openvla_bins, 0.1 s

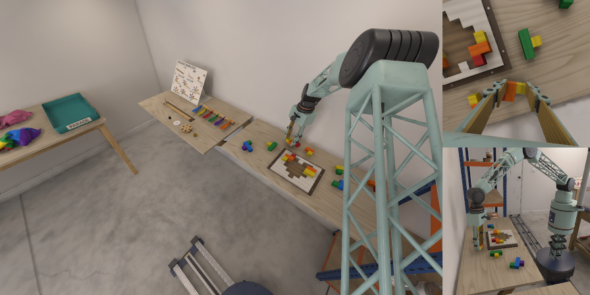R 472 -56 1049, 0 67 74, -36 -69 63, 53. Base. Camera 790, 0 -68 -74

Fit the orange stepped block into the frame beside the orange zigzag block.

128 127 119 128 119 118 59 128 128 128
